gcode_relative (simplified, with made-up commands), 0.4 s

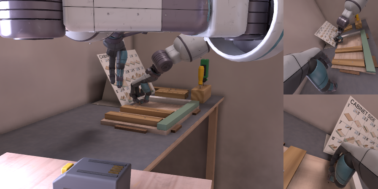R 822 -20 877, 1 1 -100, 97 24 1, 0, tips 24 45 133, 28 66 134, 9 56 79. L 530 278 1064, 0 0 -100, -91 40 0, 60, tips 21 -18 154, 29 -98 155, 6 -98 154. Base. Camera -449 855 1259, 80 -56 -21, -57 -82 0

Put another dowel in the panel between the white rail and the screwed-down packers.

T1 G91 G1 X0.3 Y0.6 Z10.7
T1 M100 (thumb) -0.9 -8.0 2.4
T1 M100 (index) -1.4 6.2 2.7
T2 G91 G1 X0.0 Y0.0 Z0.0 A0.0 B0.0 C0.0 S59.4
